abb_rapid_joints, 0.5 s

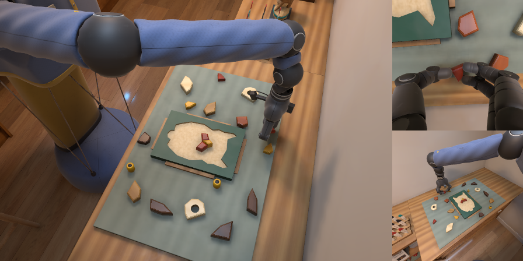R joints 106 5 -118 67 -72 24 59, 925 41 54, 0 0 -100, -4 100 0, 19, tips 0 -23 159, 15 19 160, -15 19 160. Torso joints 611. Base. Camera 980 -578 893, -26 49 -83, 88 47 0
MoveAbsJ [105.9,5.3,-117.5,67.0,-72.1,24.3,59.3], vmax, fine, tool0;
g_MoveTo 19.2;
Set_thumb [0.0,-22.6,158.8];
Set_index [15.2,19.0,160.3];
Set_middle [-15.2,19.3,160.1];
Set_torso [611.2];
Set_base [0.0,0.0,0.0];

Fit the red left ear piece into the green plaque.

MoveAbsJ [109.2,13.2,-116.9,83.3,-70.3,20.9,57.8], vmax, fine, tool0;
g_MoveTo 4.3;
Set_thumb [0.0,-16.4,155.1];
Set_index [15.2,13.2,157.4];
Set_middle [-15.2,14.5,158.1];
